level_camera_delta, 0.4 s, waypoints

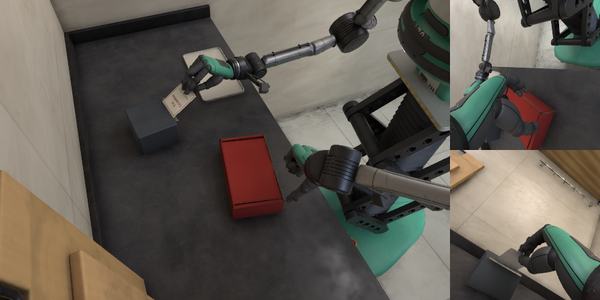R -101 623 692, -80 42 -42, -37 -91 -20, 0, tips 15 41 124, 24 51 126, 6 53 124, -10 41 58, -22 41 52. L 153 637 400, -38 92 2, -31 -11 -94, 63, tips 15 -8 124, 24 -86 125, 6 -86 125, -9 -41 66, -21 -39 60. Base. Camera 743, 0 79 61, 100 0 0

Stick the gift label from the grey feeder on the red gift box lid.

R505487502500500500501t503514495i498491497m499494497r499502498l500501498 L500500500500500500501t500499500i500500500m500500500r500500500l500500499 B500501500
